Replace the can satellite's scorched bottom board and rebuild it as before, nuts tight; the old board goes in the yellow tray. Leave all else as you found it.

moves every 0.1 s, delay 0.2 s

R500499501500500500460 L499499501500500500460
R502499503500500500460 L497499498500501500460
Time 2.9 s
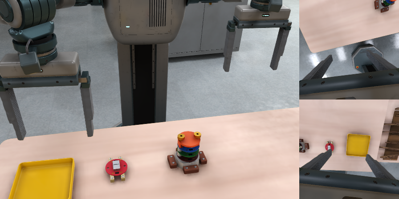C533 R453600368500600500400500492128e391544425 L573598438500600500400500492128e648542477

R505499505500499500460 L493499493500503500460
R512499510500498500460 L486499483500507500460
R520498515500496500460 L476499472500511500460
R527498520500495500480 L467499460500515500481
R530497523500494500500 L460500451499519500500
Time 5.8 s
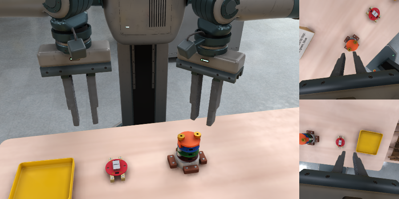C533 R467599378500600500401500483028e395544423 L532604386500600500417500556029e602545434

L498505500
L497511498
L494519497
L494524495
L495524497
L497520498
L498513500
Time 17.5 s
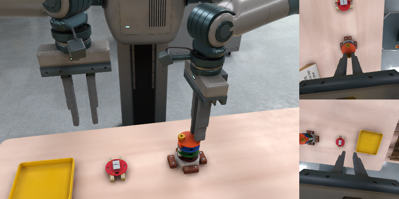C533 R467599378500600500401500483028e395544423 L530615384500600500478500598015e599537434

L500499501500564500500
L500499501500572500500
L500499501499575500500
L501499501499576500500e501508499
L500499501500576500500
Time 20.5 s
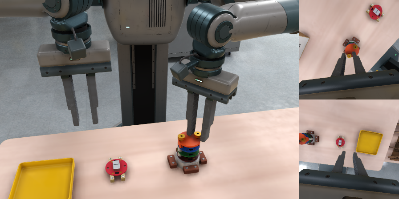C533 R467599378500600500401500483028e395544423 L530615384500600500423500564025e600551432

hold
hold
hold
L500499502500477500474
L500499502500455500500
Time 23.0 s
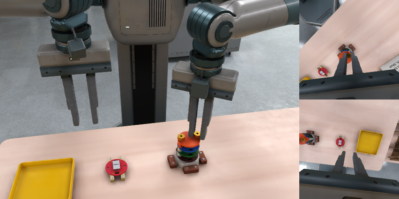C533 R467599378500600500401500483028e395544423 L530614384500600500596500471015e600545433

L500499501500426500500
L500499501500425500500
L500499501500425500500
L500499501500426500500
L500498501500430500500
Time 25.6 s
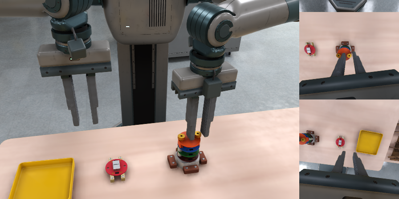C533 R467599378500600500401500483028e395543423 L530614384500600500598500522025e600543433

L500500501500576500500
L500499501500576500500
L500499501500576500500
L500499501500576500500
L500499501500576500500
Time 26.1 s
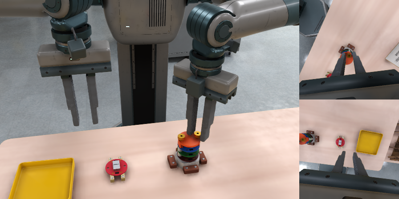C533 R467599378500600500401500483028e395543423 L530614384500600500570500429025e600545433

L501499501500576500500
L500499501500576500500e497505498
L500499501500576500500
L500499501500576500500
L500499501500576500500
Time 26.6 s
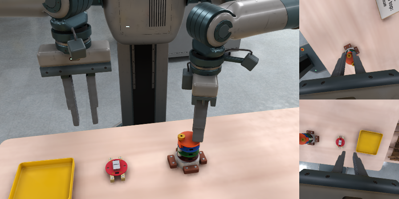C533 R467599378500600500401500483028e395543423 L530614384500600500476500403025e600548433

L500499501500576500500
L500499501500576500500
L501499501500576500500
L501499501500576500500e497503498
L500499501500576500500
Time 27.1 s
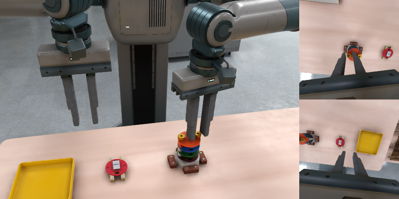C533 R467599378500600500401500483028e395544423 L530614384500600500405500469025e600550433

L500499501500573500500
L500499501500554500500
L500499501500532500500
hold
hold
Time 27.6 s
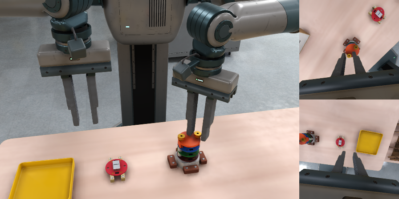C533 R467599378500600500401500483028e395544423 L530614384500600500421500561025e600551433

hold
hold
L500499501499478500474
L500499501499456500500
L500499501500437500500
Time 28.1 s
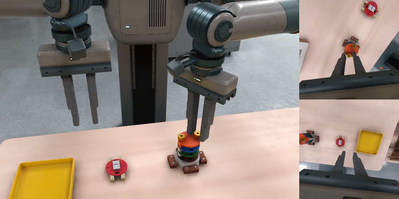C533 R467599378500600500401500483028e395544423 L530614384500600500428500570025e600551432

L501499501500429500500e499496500
L500499501500427500500
L500499501500426500500
L500499501500426500500
L500499501500426500500
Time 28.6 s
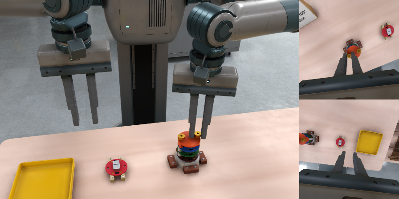C533 R467599378500600500401500483028e395543423 L530614384500600500400500504016e600550433

L500499501500425500500
L501499501500425500500e497495499
L500499501500425500500
L500499501500426500500
L500499501500426500500
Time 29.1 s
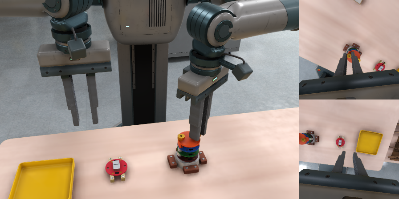C533 R467599378500600500401500483028e395543423 L530614384500600500442500418016e600549433

L500499501500426500500
L500499501500425500500
L500499501500425500500e498494500
L500499501500425500500
L500499501500426500500
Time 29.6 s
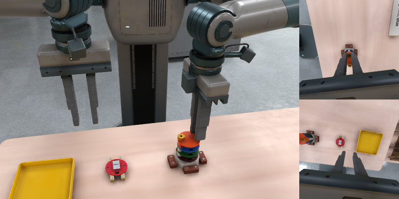C533 R467599378500600500401500483028e395544423 L530614384500600500537500407016e600547433

L500499501500426500500
L500499501500426500500
L501499501500426500500
L501499501500425500500
L501499501500425500500e497492500
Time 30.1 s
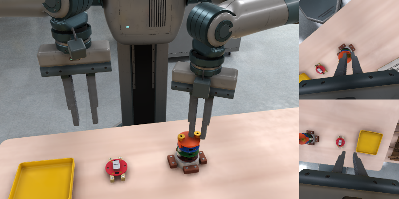C533 R467599378500600500401500483028e395544423 L530614384500600500598500480016e600544433

L500499501500425500500
L500499501500426500500
L500499501500427500500
L500499501500430500500
L500498501500436500500
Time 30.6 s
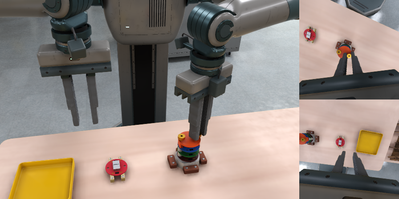C533 R467599378500600500401500483028e395544423 L530614384500600500570500572016e600541434

L500498501500444500500
L500497501500454500500
L500498501500469500500
L500498501500483500500
hold
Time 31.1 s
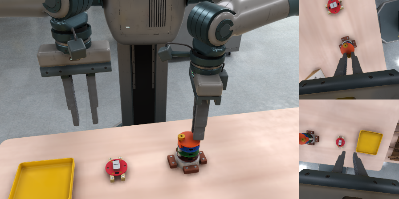C533 R467599378500600500401500483028e395544423 L530614384500600500494500600016e599538434

hold
L501499501500499500500
hold
hold
R503499501500505500500 L500492501
R507499502500511500500 L501485502500501500500
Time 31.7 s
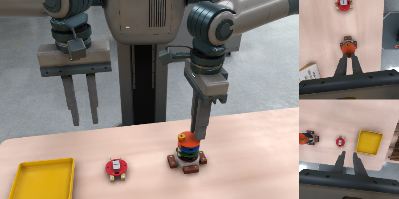C533 R467599378500600500401500483028e395544423 L530614384500600500479500598016e599538434

R514499503500523500500 L504477504500508500500
R520499503500535500500 L509474507500517500500
R527499504500547500500 L517479511500531500500
R533499504500556500500e528492491 L524488515500544500500e522499511
R535499505500561500500 L529495519500554500500
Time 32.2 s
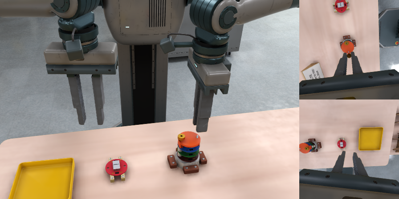C533 R471599378500600500400500508028e398543422 L531607385500600500488500599016e600535435

R537498505500563500500 L532498521500561500500
R536499505500563500500 L533499522500564500500
R536499505500563500500 L534499522500565500500
R536499504500564500500 L534499522500566500500
R536499504500564500500 L534499522500566500500
